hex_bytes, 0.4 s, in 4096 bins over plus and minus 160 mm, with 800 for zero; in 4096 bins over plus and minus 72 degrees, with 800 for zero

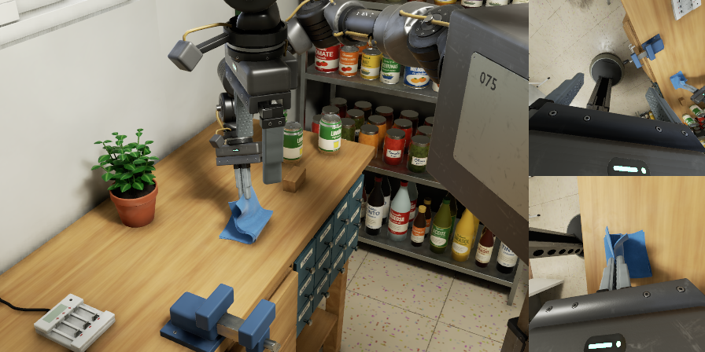R -51 744 1140, 9 89 -45, -93 24 29, 3. L -10 332 609, 0 100 0, -29 0 96, 110. Camera 1723, 0 52 85, 100 1 0

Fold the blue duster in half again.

85D55875B6AA804758FFF800800800800800800000
